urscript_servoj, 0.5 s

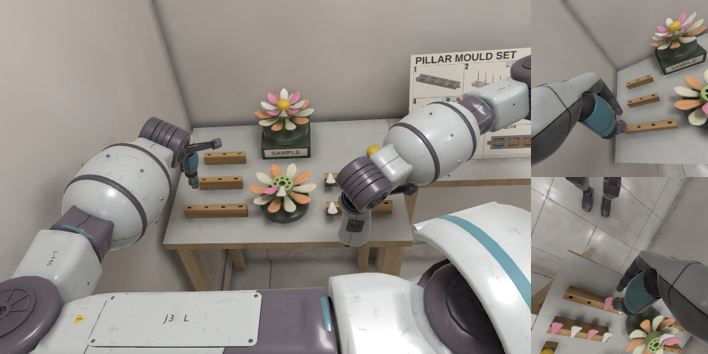R joints 90 12 -100 116 54 -88 -48, 504 125 75, 76 -22 -62, -52 36 -77, 6, tips 21 40 153, 23 77 155, 9 55 93. L joints 108 78 -104 106 -115 47 -141, 683 480 171, 0 0 -100, -100 0 0, 5, tips 21 -40 153, 24 -76 155, 8 -55 93. Torso joints 526. Base. Camera -100 410 928, 68 -10 -72, -25 -96 -11
servoj([1.5746, 0.2153, -1.7394, 2.0250, 0.9343, -1.5354, -0.8452]) # right
rq_move(243) # right
set_thumb([0.021, 0.040, 0.153]) # right
set_index([0.023, 0.077, 0.155]) # right
set_middle([0.009, 0.055, 0.093]) # right
servoj([1.8909, 1.3669, -1.8196, 1.8501, -2.0130, 0.8177, -2.4653]) # left
rq_move(243) # left
set_thumb([0.021, -0.040, 0.153]) # left
set_index([0.024, -0.076, 0.155]) # left
set_middle([0.008, -0.055, 0.093]) # left
set_torso([0.526])
set_base([0.000, 0.000, 0.0000])

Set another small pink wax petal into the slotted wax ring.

servoj([1.5672, 0.2250, -1.7447, 1.9966, 0.9253, -1.5138, -0.8649]) # right
set_thumb([0.021, 0.039, 0.153]) # right
set_index([0.024, 0.077, 0.155]) # right
set_middle([0.009, 0.054, 0.093]) # right
rq_move(244) # left
set_index([0.024, -0.075, 0.155]) # left
set_middle([0.008, -0.054, 0.093]) # left
set_base([0.000, 0.000, -0.0001])
